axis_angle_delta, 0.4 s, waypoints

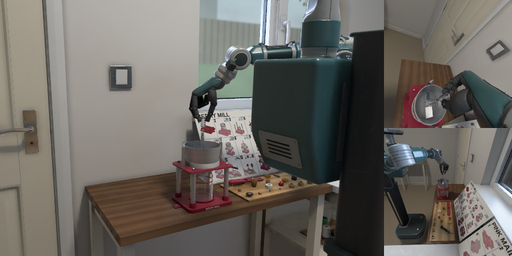R 494 -5 291, 0 1 -100, 61 79 0, 11, tips 14 33 124, 24 58 126, 6 59 125, -10 42 56, -22 42 51. Base. Camera -410 549 445, 86 -49 -18, -49 -87 2

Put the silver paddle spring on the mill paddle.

position: -0.1 0.1 -0.6; rotation: 0.29 0.94 0.18 1.4; gripper: 0.0; thumb: 0.1 1.0 -0.3; index: -0.1 -0.5 -0.2; middle: 0.0 -0.3 -0.2; ring: 0.0 -0.1 0.1; little: 0.0 0.0 0.0
base: 0.0 0.1 0.0
